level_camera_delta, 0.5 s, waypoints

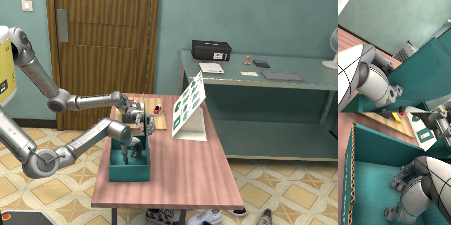R -116 903 1276, 0 100 0, 47 0 88, 44, tips 14 21 134, 25 81 135, 7 81 135, -11 82 131. L -47 779 1337, 12 23 -96, -99 1 -12, 3, tips 17 -38 132, 24 -56 135, 6 -58 134, -12 -61 130. Base. Camera 922, 4 45 89, 100 -8 0

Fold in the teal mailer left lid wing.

R500513498500500500507t500498501i500510501m500499500r500500500 L500502500500500501503t500501499i499499500m499497500r500498500 B500500500
